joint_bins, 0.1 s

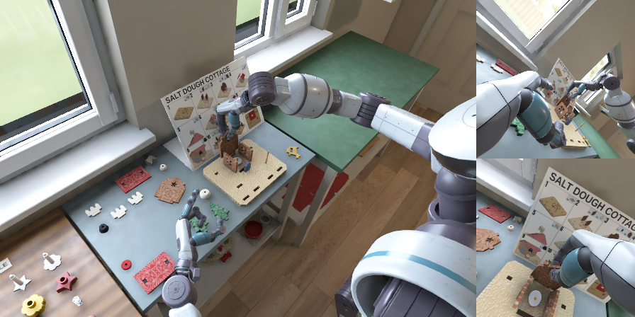R joints 91 34 -58 103 47 -87 56, 786 -63 127, -12 10 -99, 99 4 -11, 2, tips 23 49 151, 29 72 154, 6 71 153. L joints 22 50 -11 113 146 -29 -23, 594 193 91, 2 -100 -8, -98 0 -22, 57, tips 23 -20 139, 31 -141 149, 9 -54 93. Torso joints 393. Base. Camera 226 533 926, 42 -50 -75, -72 -69 6

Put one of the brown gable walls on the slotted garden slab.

127 129 128 129 126 129 128 0 128 128 128 128 128 128 128 128 128 128 128 128 128 128 128 128 122 128 128 128 128 128 128 128 128 128 128 128 128 128
